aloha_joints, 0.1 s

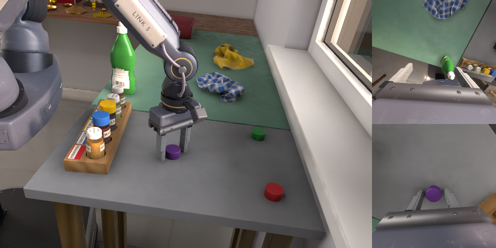R joints -3 42 -16 94 -13 43 60, 499 -278 815, 0 0 -100, -87 -50 0, 54. L joints -19 18 3 80 -20 89 23, 451 157 1111, 0 0 -100, 0 -100 0, 110. Torso joints 477. Base. Camera 415 -882 1259, 15 84 -52, 99 -13 8
[-0.324, 0.322, 0.051, 1.401, -0.341, 1.552, 0.402, 1.00, -0.047, 0.731, -0.287, 1.638, -0.231, 0.748, 1.053, 0.49, 0.477, 0.000, 0.000, 0.000]

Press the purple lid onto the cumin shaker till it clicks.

[-0.324, 0.322, 0.051, 1.402, -0.341, 1.552, 0.403, 1.00, -0.047, 0.731, -0.287, 1.638, -0.231, 0.748, 1.053, 0.24, 0.477, 0.000, 0.000, 0.000]
